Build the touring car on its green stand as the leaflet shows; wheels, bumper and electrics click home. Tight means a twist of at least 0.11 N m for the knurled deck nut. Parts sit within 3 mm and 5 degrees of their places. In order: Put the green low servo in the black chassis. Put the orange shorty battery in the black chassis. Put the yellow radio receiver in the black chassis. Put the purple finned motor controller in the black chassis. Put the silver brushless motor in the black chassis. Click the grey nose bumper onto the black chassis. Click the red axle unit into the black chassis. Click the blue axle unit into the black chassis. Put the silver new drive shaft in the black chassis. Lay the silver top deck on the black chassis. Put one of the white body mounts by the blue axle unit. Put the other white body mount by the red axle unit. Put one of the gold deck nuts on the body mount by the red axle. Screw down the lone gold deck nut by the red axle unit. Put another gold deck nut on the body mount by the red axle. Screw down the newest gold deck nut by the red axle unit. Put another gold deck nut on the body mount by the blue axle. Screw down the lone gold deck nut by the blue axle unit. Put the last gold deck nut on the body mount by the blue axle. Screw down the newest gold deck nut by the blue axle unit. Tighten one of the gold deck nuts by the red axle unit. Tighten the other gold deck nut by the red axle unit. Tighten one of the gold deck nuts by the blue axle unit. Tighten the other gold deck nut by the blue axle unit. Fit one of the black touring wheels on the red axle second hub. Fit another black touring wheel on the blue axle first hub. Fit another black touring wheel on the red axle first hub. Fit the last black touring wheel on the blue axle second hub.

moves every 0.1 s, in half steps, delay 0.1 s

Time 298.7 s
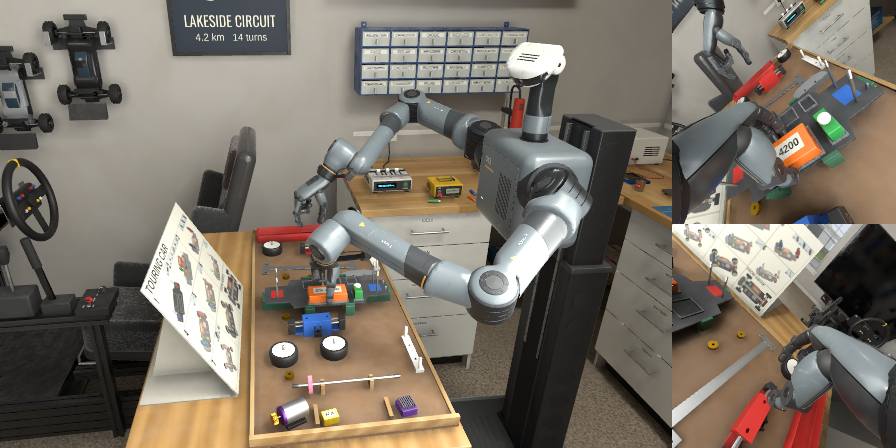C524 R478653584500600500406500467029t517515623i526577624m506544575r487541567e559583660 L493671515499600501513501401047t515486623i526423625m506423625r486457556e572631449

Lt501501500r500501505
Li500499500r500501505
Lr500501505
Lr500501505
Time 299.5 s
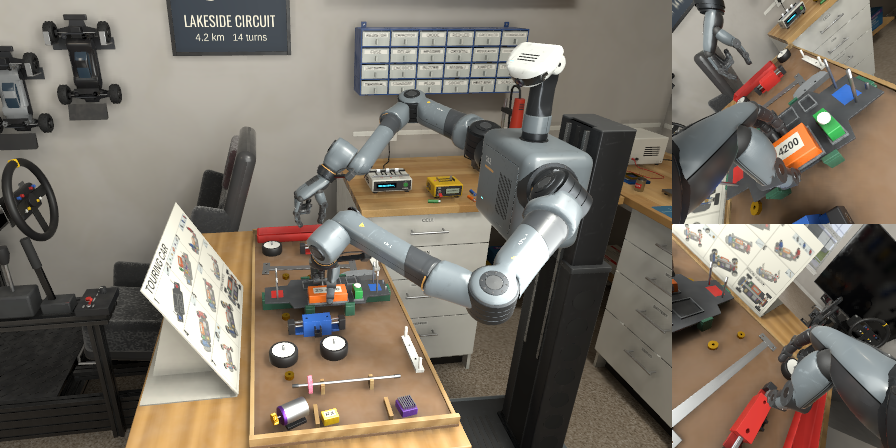C524 R478653584500600500406500467029t517515623i526577624m506544575r487541567e559583660 L493671515498600501513501401052t516488623i527419625m506419625r487460567e572631449

L500472498
L499460494
L501458484500498500500
L501466455500494500500
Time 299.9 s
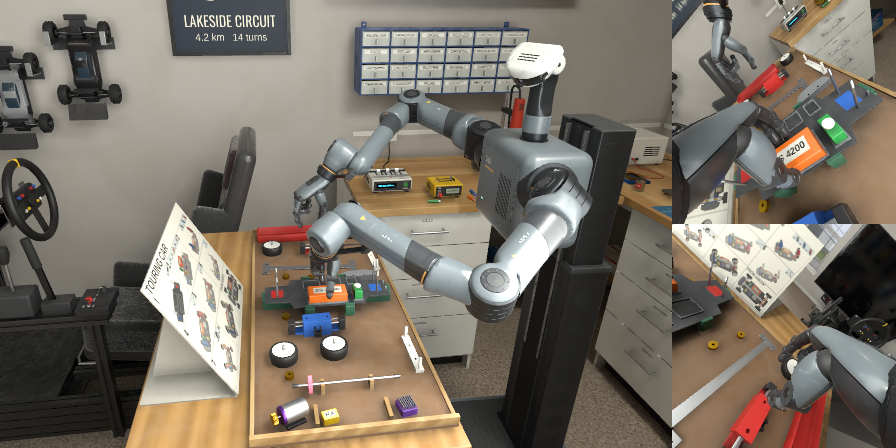C524 R478653584500600500406500467029t517515623i526577624m506544575r487541567e559583660 L493665514498600501514501401052t516488623i527419625m506419625r487460567e572629448

L501480423500490500500e528480465
L503490394500488498500
L502496378498486498500
L501500372498486498500
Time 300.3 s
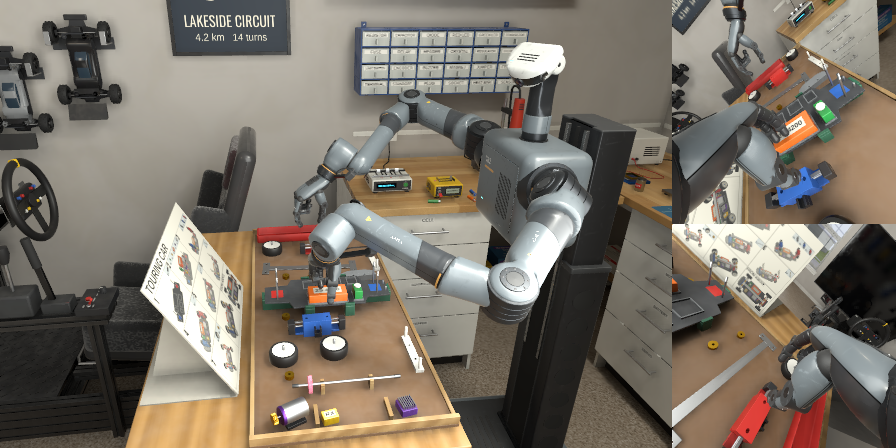C524 R478653584500600500406500467029t517515623i526577624m506544575r487541567e559583660 L493661496499600501522501402052t516488623i527419625m506419625r487460567e577625442

L501502372498486500500
L503504372500484500500
L503506372500484500500
L501508372498484500500e520478482
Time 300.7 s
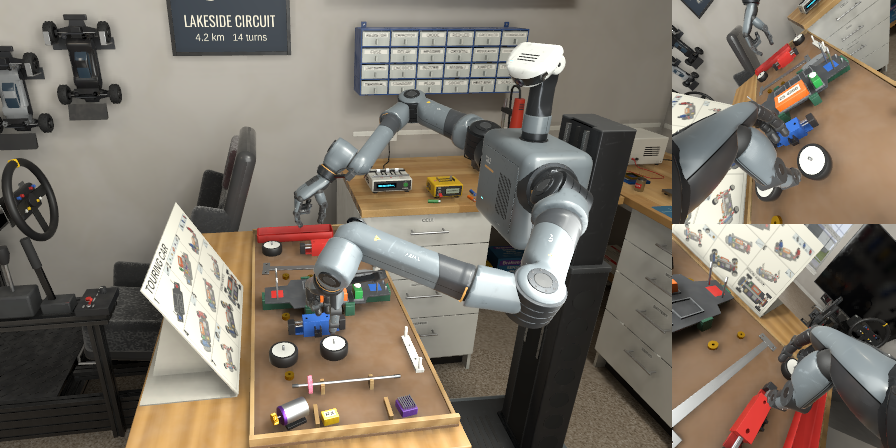C524 R478653584500600500406500467029t517515623i526577624m506544575r487541567e559583660 L494662468499600501533501405052t516488623i527419625m506419625r487460567e585622435

L501510372498486498500
L501512372498486500500
L501516376498486500500
L500518388498486500500
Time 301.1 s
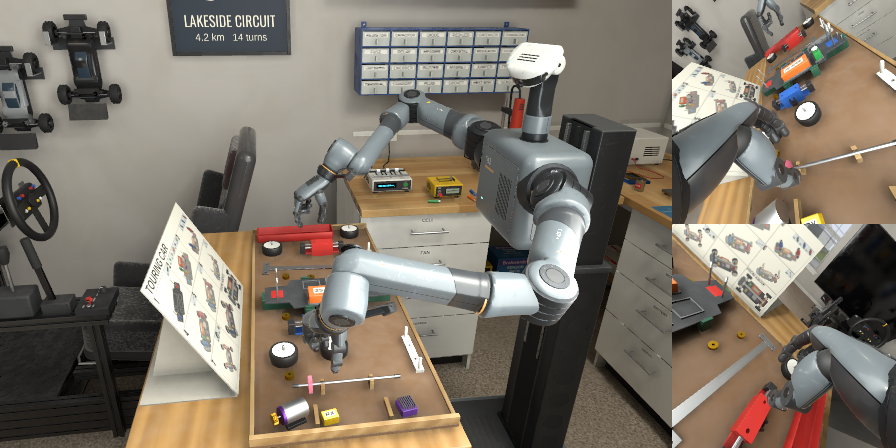C524 R478653584500600500406500467029t517515623i526577624m506544575r487541567e559583660 L494664440499600500543500410052t516488623i527419625m506419625r487460567e588619432

L501520406498488500500
L502524439498492500500
L500522469
L500514490
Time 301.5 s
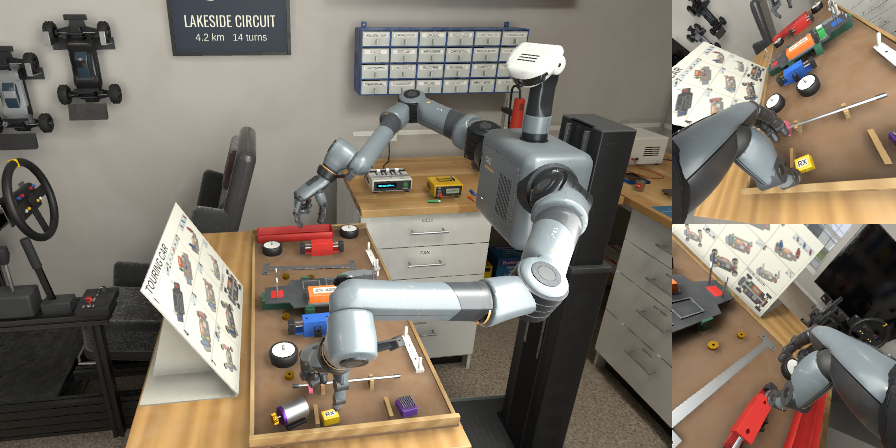C524 R478653583500600500406500467029t517515623i526577624m506544575r487541567e559583660 L494669423500600500549500413052t516488623i527419625m506419625r487460567e585618434

hold
hold
hold
hold
Lt500502501i500496501m500505498
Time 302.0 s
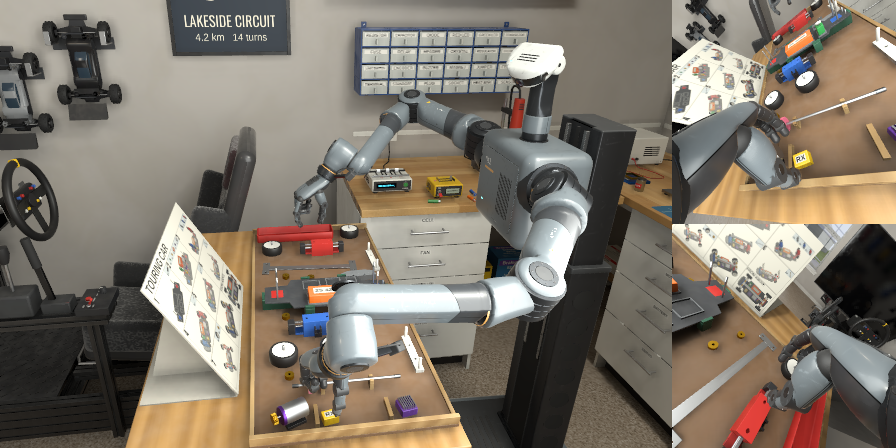C524 R478653584500600500406500467029t517515623i526577624m506544575r487541567e559583660 L494670422500600499549499413052t516488623i527419625m506419625r487460567e584619435

Lt500510501i501488502m500518489
Lt500519500i502481500m500531472
Lt501521498i502482498m500531459
Lt500516497i501487497m500518465
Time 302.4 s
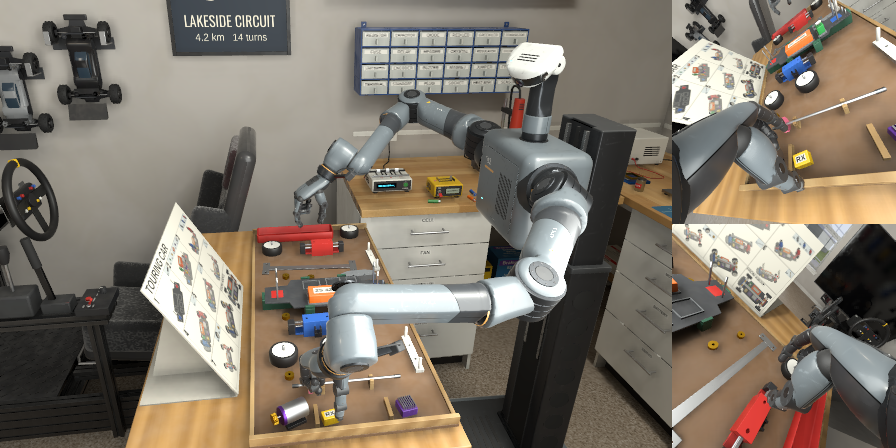C524 R478653584500600500406500467029t517515623i526577624m506544575r487541567e559583660 L494670422500600499549499413061t516501624i528404626m506444606r487460567e584619434

Lm500507478
Lt500504499
Lm500501496
hold
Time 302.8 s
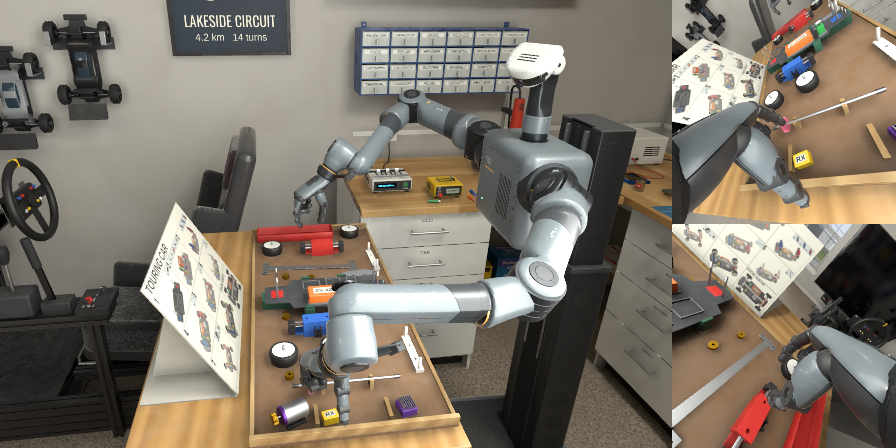C524 R478653584500600500406500467029t517515623i526577624m506544575r487541567e559583660 L494670422500600499549499413071t516513622i529395623m506456576r487460567e584619434

hold
L500500500t500498501i499505502
L500502500t500493502i499513502
L500504500t500488502i498517502
L502504500i499512500
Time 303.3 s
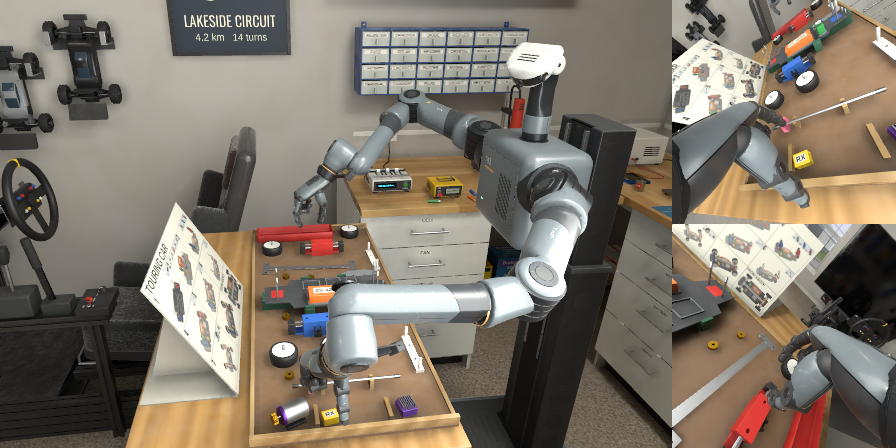C524 R478653584500600500406500467029t517515623i526577624m506544575r487541567e559583660 L494670422500600499549499413063t517510623i528403626m506456575r487460567e584619435

L502504498t500488500i499509499
Lt500490500i499509500
L502502500t500490500i499511500
L502504500t500488500i499512500
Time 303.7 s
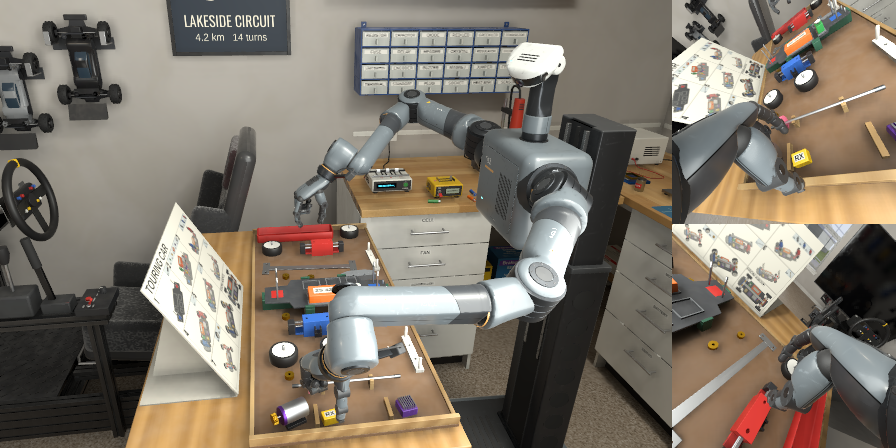C524 R478653584500600500406500467029t517515623i526577624m506544575r487541567e559583660 L495671422500600499549499413044t517497624i527415625m506456575r487460567e584619435

Lt500490500i499512500
L500504500t500491500i500506500
L500504500t500492500i500506500
Lt500492500
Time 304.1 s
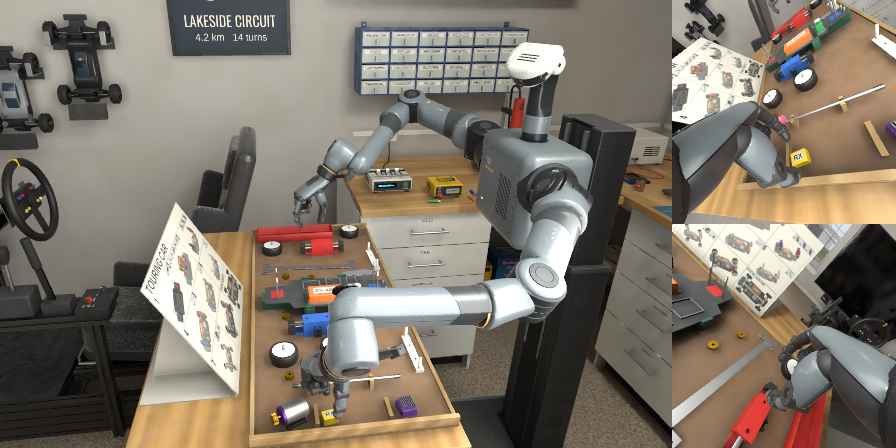C524 R478653584500600500406500467029t517515623i526577624m506544575r487541567e559583660 L495671422500600499549499413026t517485624i526429625m506456575r487460567e584619435

L502502498t500501499i500504499
L502504498t500496499i499507498m500500498r500500499
L502504500t500496500i500499500m500500499r500501500
L502502500t500495500i500502500r500500499
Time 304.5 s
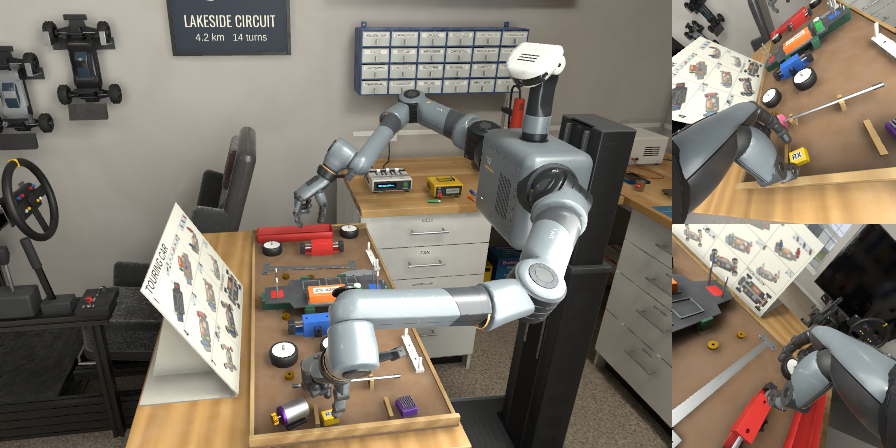C524 R478653584500600500406500467029t517515623i526577624m506544575r487541567e559583660 L495672422500600499549499413019t517480623i525434624m506456575r487460567e584620435

L502502500t501492499i500505499m500500498r500500498
L500502500t500499500i500499500m500500501r500499500
L500504500r500500501
Li500494501
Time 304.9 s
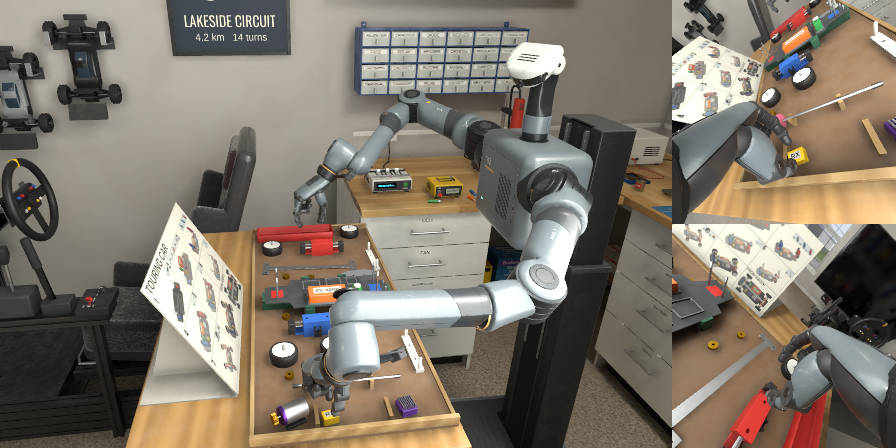C524 R478653584500600500406500467029t517515623i526577624m506544575r487541567e559583660 L495673422500600499549499413010t517473623i525437624m506456573r487460565e584620435

L502504498
L502506498
L504518499500498498500
L504530499
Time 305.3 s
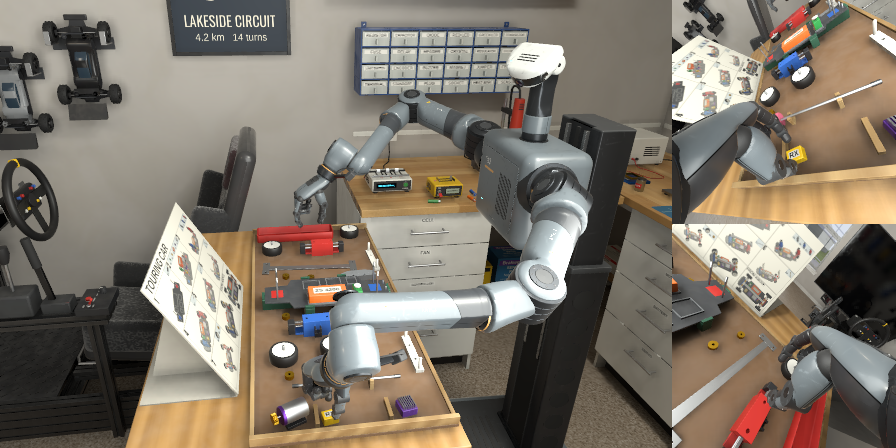C524 R478653584500600500406500467029t517515623i526577624m506544575r487541567e559583660 L495674422500600499549499413015t517475623i525432625m506456575r487460567e584620435

L502532498
L500528500
hold
L503508496t499503500
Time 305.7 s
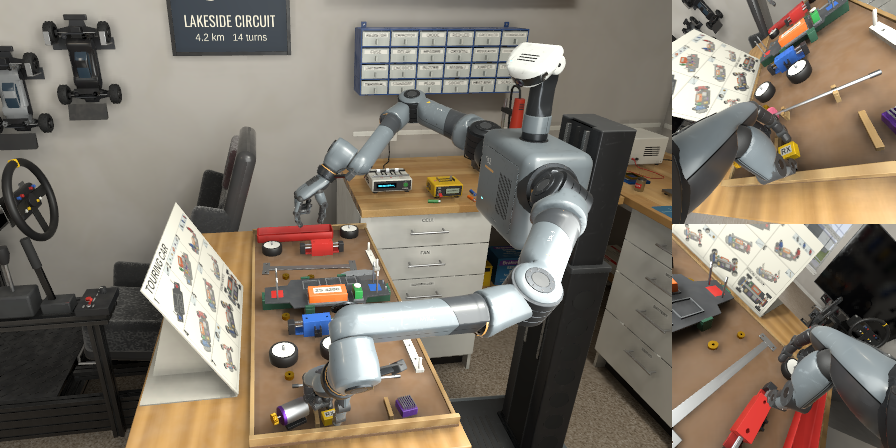C524 R478653584500600500406500467029t517515623i526577624m506544575r487541567e559583660 L496680422501600499550499413013t517473623i525432625m506456575r487460567e584622436

L503504496
Lt499497500i500504500
Lt499498501
Li500504500
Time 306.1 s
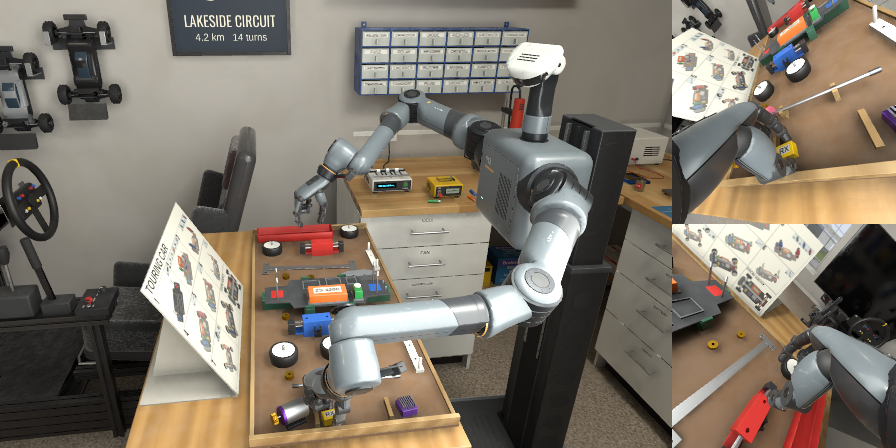C524 R478653584500600500406500467029t517515623i526577624m506544575r487541567e559583660 L496680422501600499550499413010t517471623i525433625m506456575r487460567e584623436

Lt500501501i500499500
Lt500498499i500504499m500500499
Lt500493498i499509498m500500497r500500497
Lt501490497i499513496
Lt501490497m500500497r500500497
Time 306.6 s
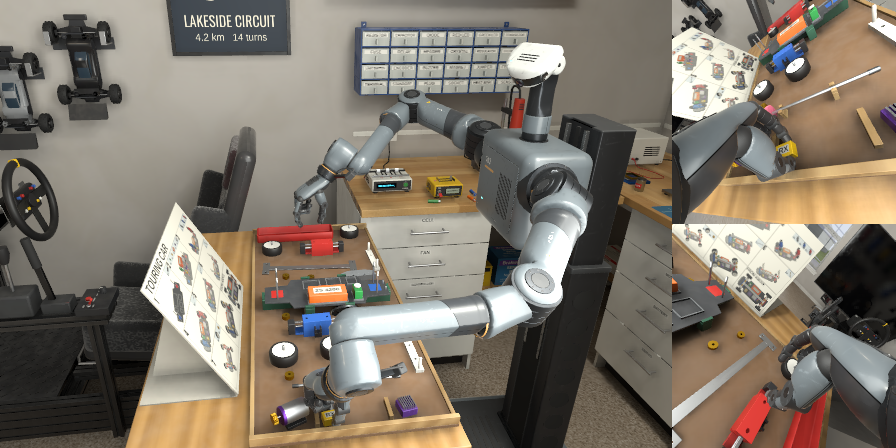C524 R478653584500600500406500467029t517515623i526577624m506544575r487541567e559583660 L496681422501600499550499413007t517469623i525435625m506456574r487460566e584623436

Lt501493498i499508498m500500497r500500497
Lt502496499i500504499m500500497r500500497
Lm500500497r500500497
Li500505499m500500497r500500497
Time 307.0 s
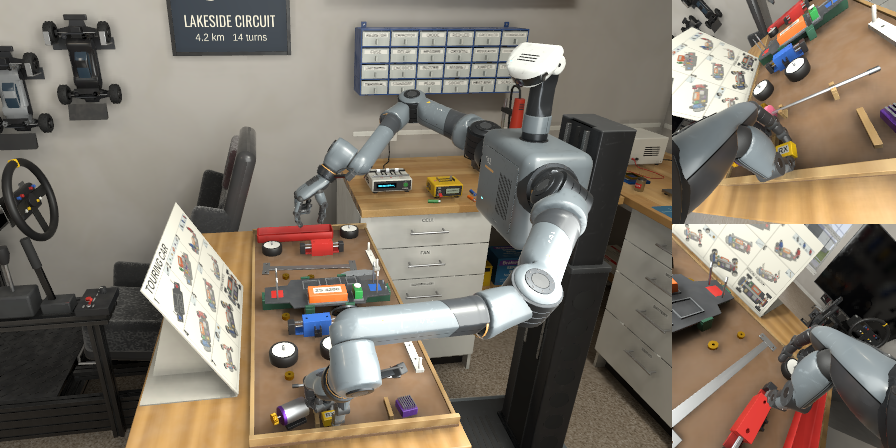C524 R478653584500600500406500467029t517515623i526577624m506544575r487541567e559583660 L496681422501600499550499413006t516469623i525436625m506456570r487460562e584623436

Lt501496499m500500497r500499498
L500494500
L500484500
L502478500500492500500
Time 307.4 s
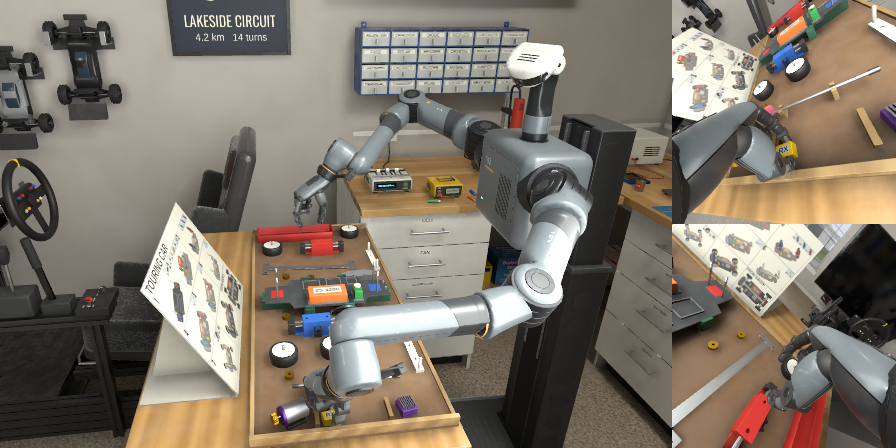C524 R478653584500600500406500467029t517515623i526577624m506544575r487541567e559583660 L496680422501600499550499413007t517469623i525436625m506456567r487459559e584623436

L506482501500478500500e541492478
L512490500500462500500
L518496502500448500500t501495499i499506498r500499499
L520502502500438500500
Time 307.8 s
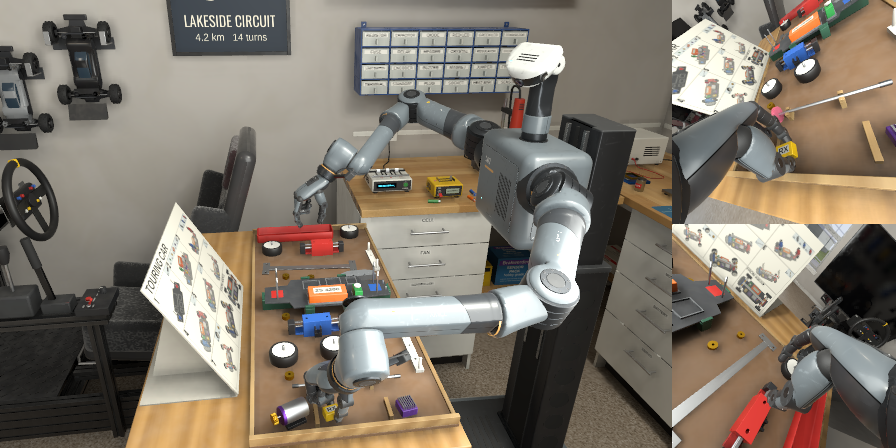C524 R478653584500600500406500467029t517515623i526577624m506544575r487541567e559583660 L498677422501600499567498425007t517470623i525436625m506456566r487459559e596621430

L522504504500434500500t501493499i499507498m500499499
L520508504502436502500t501491498i499508498m500499498r500499499
L516510503502442502500t502490497i499509497
L511512504502456500500t502489497i499511497m500500498
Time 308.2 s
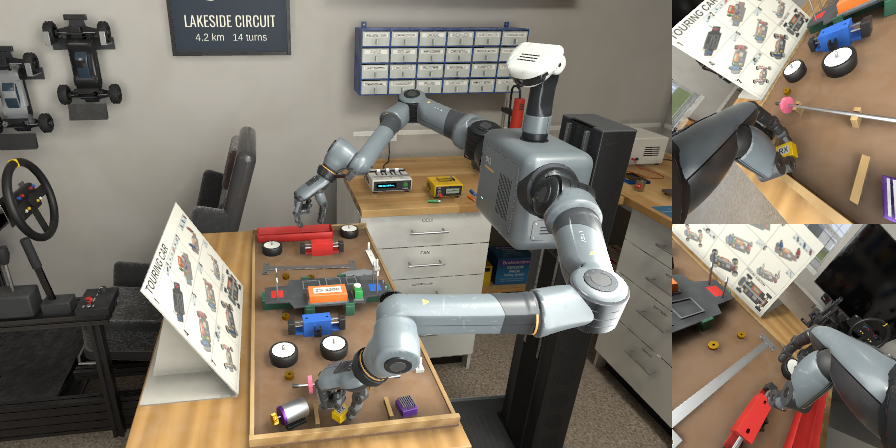C524 R478653583500600500406500467029t517515623i526577624m506544575r487541567e559583660 L502678422501600499591499459007t516469623i525436625m506455565r487458558e609618426

L507514504500474500500t503488497i499512496r500500499
L504512501500488500500
L502508500500494500500t502491498i499510497
Lt502495498i499506498
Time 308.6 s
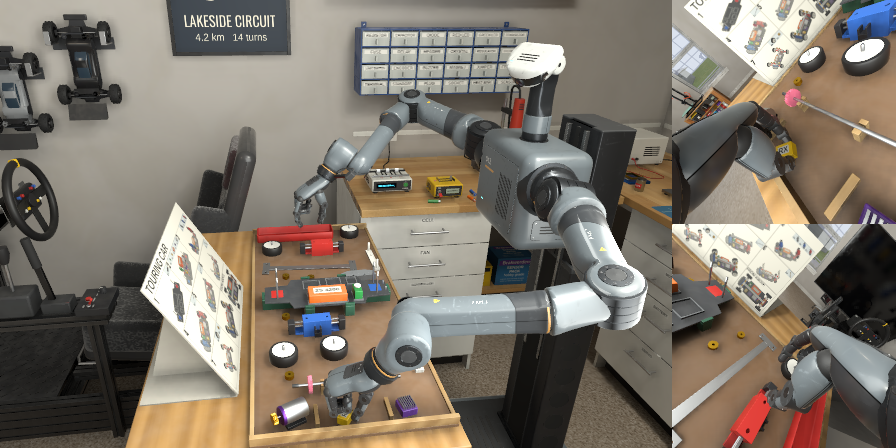C524 R478653584500600500406500467029t517515623i526577624m506544575r487541567e559583660 L504681423501600500598499480006t516469623i525437625m506455564r486457557e614616425

Lt502496499i499504499m500500501
Lr500500501
Lm500500502
hold
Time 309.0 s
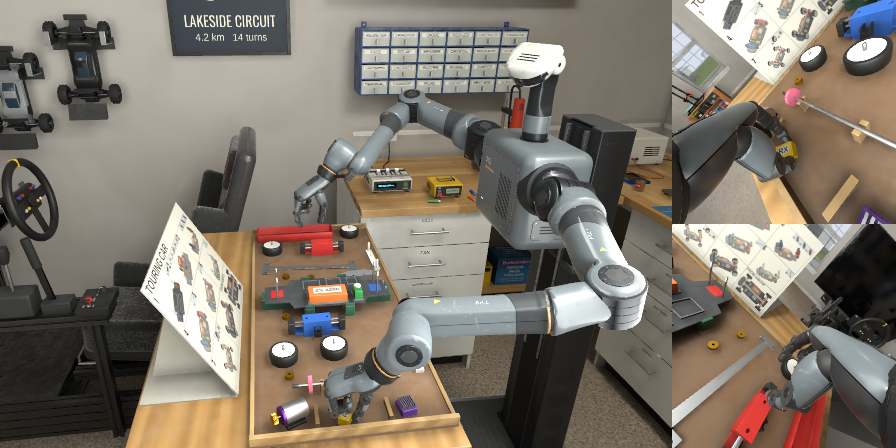C524 R478653584500600500406500467029t517515623i526577624m506544575r487541567e559583660 L504681423501600500598499481008t517470623i525436625m506455564r486457557e614616425

hold
Lt501497499i500502499
Lt500501500i500501500m500500499
Li500499500
Lt500502500i500498500
Lt500502500i500497500
Lt500502500
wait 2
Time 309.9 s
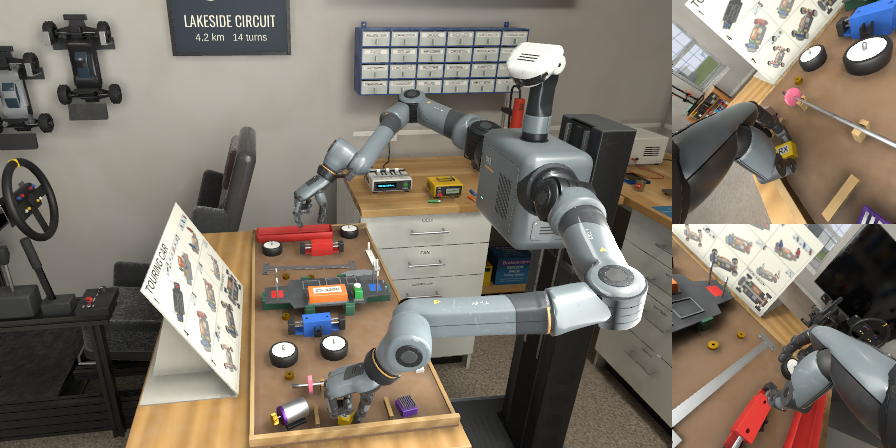C524 R478653584500600500406500467029t517515623i526577624m506544575r487541567e559583660 L504681423501600500598499481012t516473623i525433625m506455565r486457558e614616425

Li500499500
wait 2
L500490500
L500476500500502500500e501480496
L502462502500506500500t500501500m500501504r500501503
L502456502500512500500m500501507r500501505
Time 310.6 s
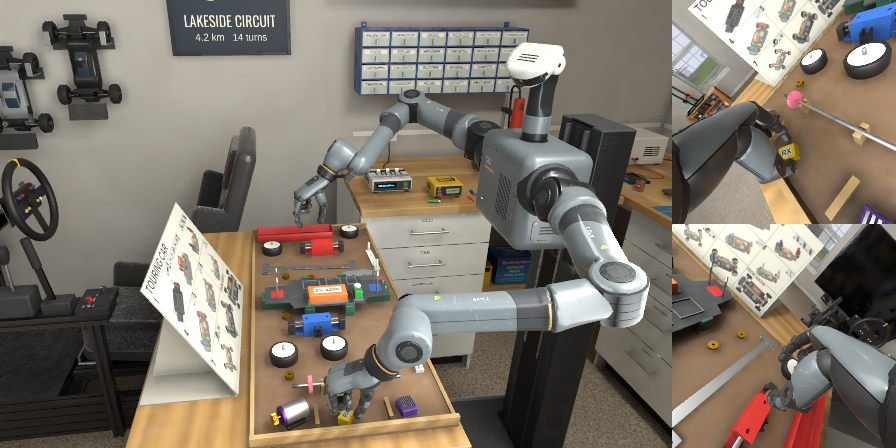C524 R478653583500600500406500467029t517515623i526577624m506544575r487541567e559583660 L504678423501600500598499480013t516473623i525432625m506455565r486457558e614614424

L501460504500520502500t500502500m500501507r500501505
L501472504500526502500m500500506r500501505
L501490504500522500500r500501504
L500502502500512500500m500500503r500501503
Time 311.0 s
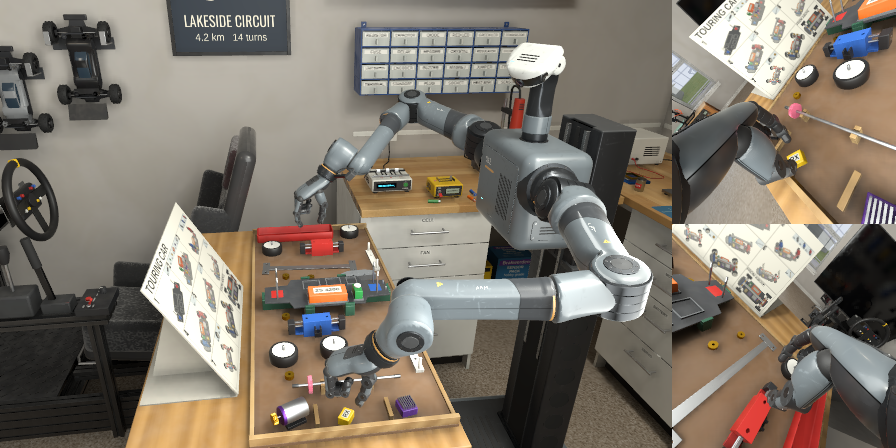C524 R478653584500600500406500467029t517515623i526577624m506544575r487541567e559583660 L504671424500600499594500466014t516475623i525432625m506457573r487459564e614611424

L500506502
L500502500500502500500r500500501
Lr500500501
hold
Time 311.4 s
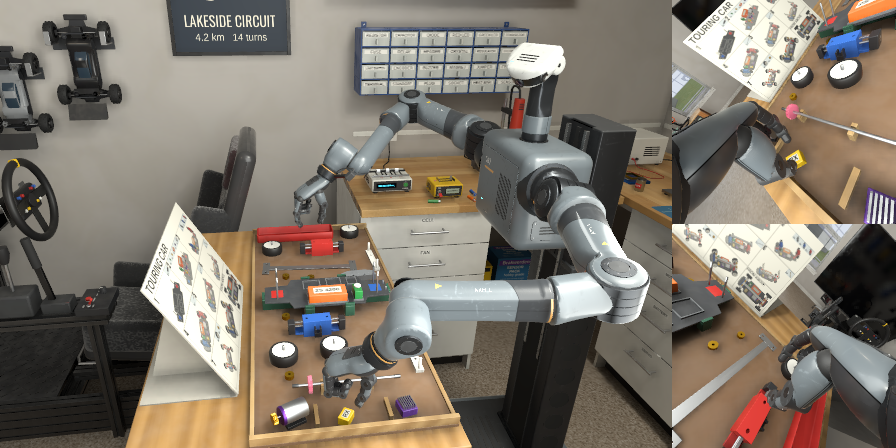C524 R478653584500600500406500467029t517515623i526577624m506544575r487541567e559583660 L504671424500600499593500462014t516475623i525432625m506457575r487460566e613612424

hold
Lt500504501i501494501m500500504
Lt500515502i502483502m500494522
Lt500528501i503470501m500471543
Lt501531499i503469498m500448544
Lt501525496i502480497m500447527
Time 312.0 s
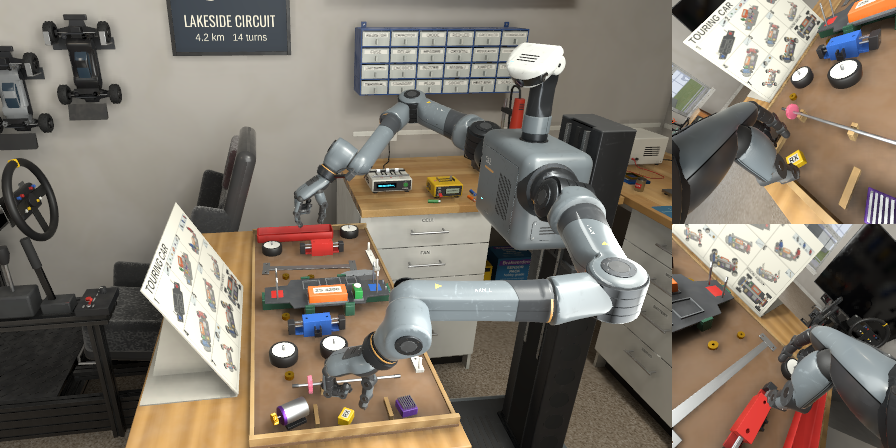C524 R478653584500600500406500467029t517515623i526577624m506544575r487541567e559583660 L504671424500600499593500462051t516494625i528409627m506444608r487460567e613612424

Lt501514497i501490497m500461508
Lm500481500
hold
hold
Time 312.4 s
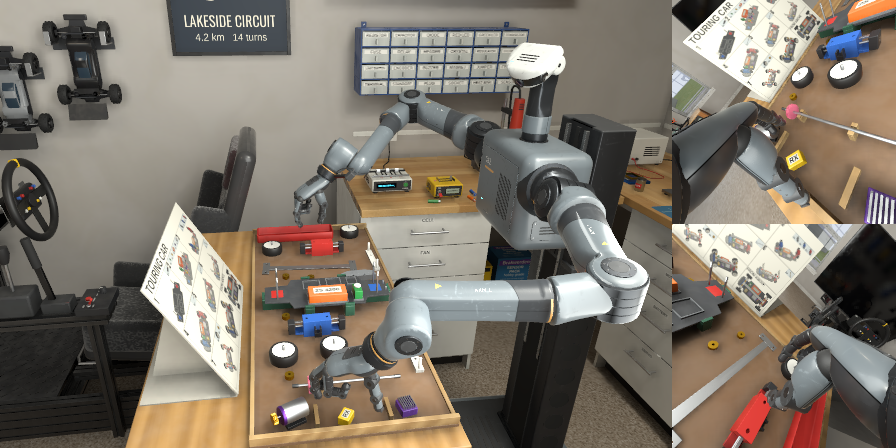C524 R478653584500600500406500467029t517515623i526577624m506544575r487541567e559583660 L504671424500600499593500462096t517513622i529395624m506396625r487460567e613612424

L500502500t500498501i500502501m500502500
L500504500t500493502i499507501m500508500
L500504498t500489502i499512501m500512500
L500504498t499486501i499512500m500512500
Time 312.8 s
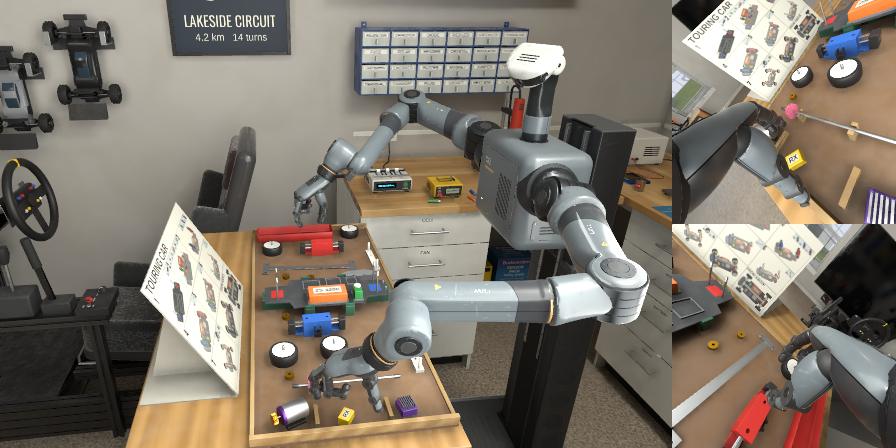C524 R478653584500600500406500467029t517515623i526577624m506544575r487541567e559583660 L504672424500600499593500462094t517510623i528400625m506398625r487460567e613612424

L500504500i499510499m500512500
L498504500500502500500i499510500m500512500
L498504500t500498499i499511500m500512500
L498504500t500498498i499512500m500512500
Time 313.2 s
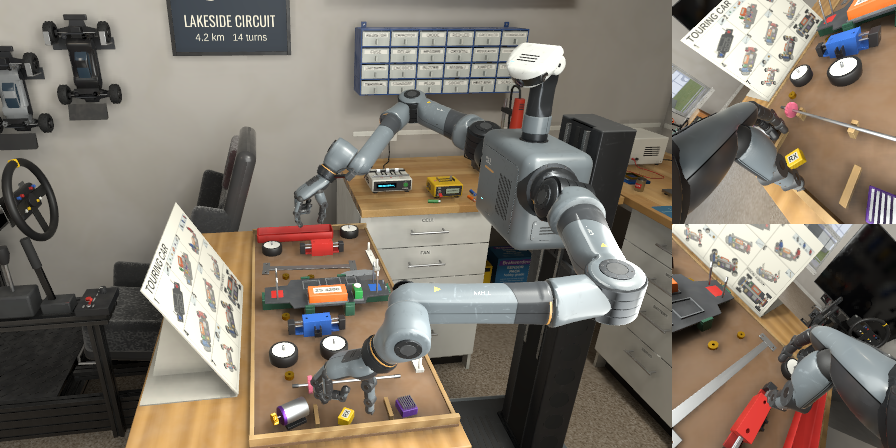C524 R478653584500600500406500467029t517515623i526577624m506544575r487541567e559583660 L504673424500600499592500461066t517496625i527414625m506414625r487460567e613613424

L500504498t500492499i499511500m500511500
L500504498t500489500i500505500m500505500
L500506498t500489500i500503500m500504500
L498504500500502500500t500498500m500501500
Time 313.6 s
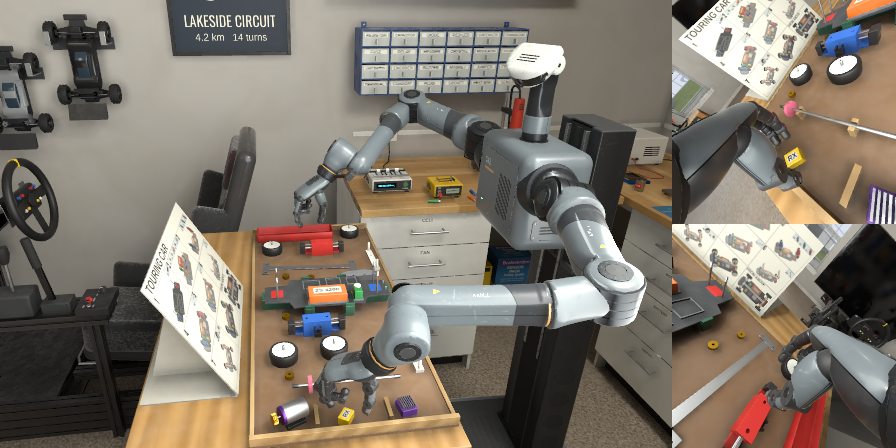C524 R478653584500600500406500467029t517515623i526577624m506544575r487541567e559583660 L504674423500600499592500461047t517489624i526426625m506425625r487460567e612614425

L498504500t500497499i500504499m500504499r500500499
L500504500t500499500i500501500m500501500r500501500
L500504498t500495500r500501500
L500504500t500495500r500500501
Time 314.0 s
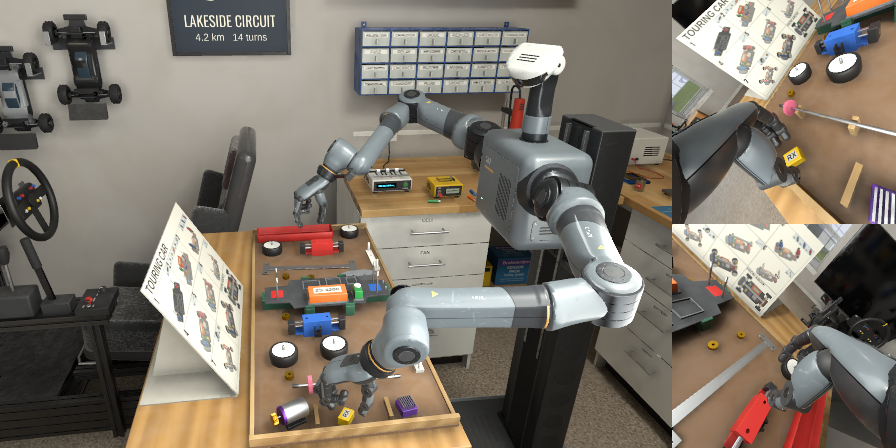C524 R478653584500600500406500467029t517515623i526577624m506544575r487541567e559583660 L503675423500600499592500461041t517485623i526428624m506427624r487460566e612614425

L500504500500502500500t500496500i500501500m500501500r500499500
L498506500t501490499i500505499m500505499r500499498
Lt500498500i500501500m500501500r500500499
L500506498i500499500m500499500r500500501
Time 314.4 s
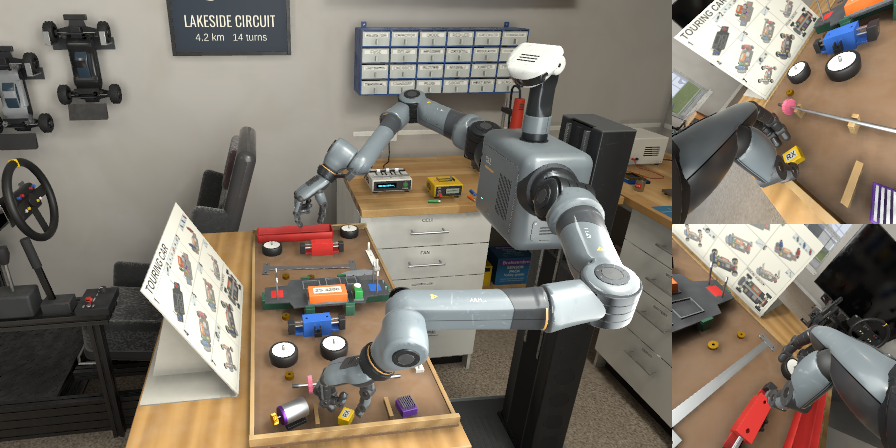C524 R478653584500600500406500467029t517515623i526577624m506544575r487541567e559583660 L503676423500600499592500460031t517477623i526430624m506430624r487459566e611615425

L500518498r500500501
L500528500i500498500
L500520500m500499500
hold
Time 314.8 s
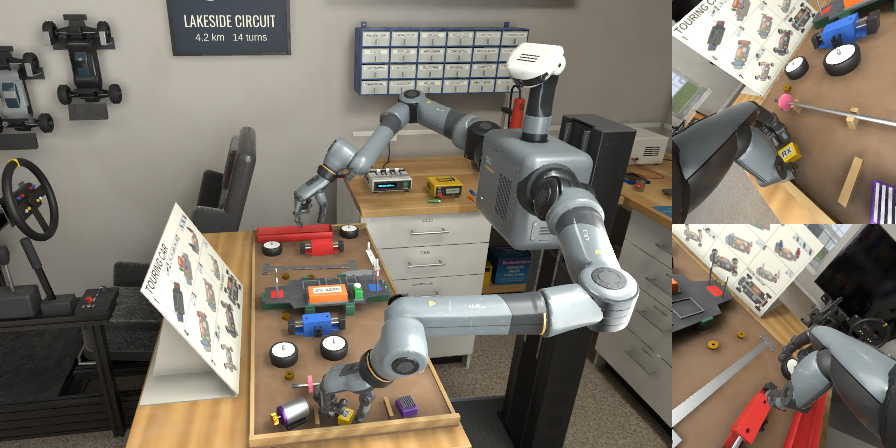C524 R478653584500600500406500467029t517515623i526577624m506544575r487541567e559583660 L503680423500600499592500460035t517479623i526427625m506427624r487459567e611617425

L500500500
Lt500498500i500502500m500503500
Lt500492500i499508500m500508500
Lt500489500i499512500m500512500
Lt500496500i500502500m500501500
